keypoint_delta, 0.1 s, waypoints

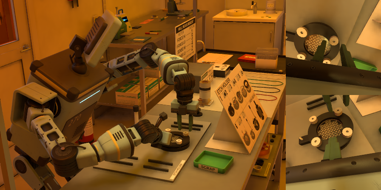R 71 777 1564, 44 56 70, 85 -1 -53, 0. L 148 751 1633, 0 100 -1, 93 0 -37, 36. Base. Camera 832, -2 34 94, 100 5 0

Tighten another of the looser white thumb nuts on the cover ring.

R502506501497503498497504498 L503506503502500508498500494 B499500500
